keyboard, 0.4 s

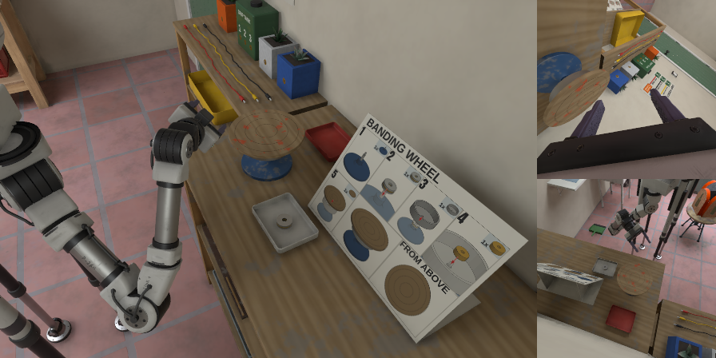R -154 533 757, 16 34 93, -72 -60 35, 80. Base. Camera 766, 0 71 71, 100 0 0

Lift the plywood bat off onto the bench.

> d56 f36 s65 i11 e5 j17 x9
